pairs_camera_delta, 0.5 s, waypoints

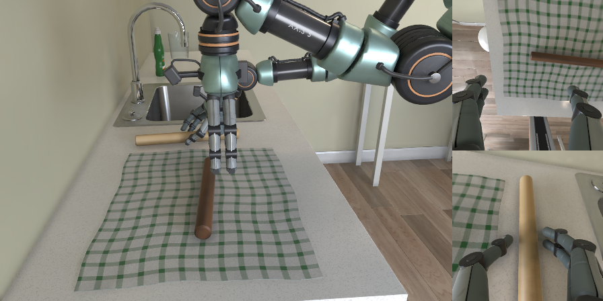R -108 -47 1150, -68 67 31, -15 -54 83, 48, tips 0 -33 146, 12 32 147, -12 33 147. L -7 -11 644, 2 91 41, -5 -41 91, 126, tips 0 75 145, 12 -74 147, -12 -74 147. Base. Camera 453, -2 -91 -41

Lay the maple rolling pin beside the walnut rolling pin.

R: position x=+1 y=+5 z=+3 grip=-20 thumb thumb_x=+0 thumb_y=+11 thumb_z=+0 index index_x=+0 index_y=-9 index_z=+0 middle middle_x=+0 middle_y=-11 middle_z=+0 | L: position x=+0 y=+0 z=+0 rotation rx=+0.0 ry=+0.0 rz=+0.0 | base forward=+0 left=+0 turn_left=+0.0
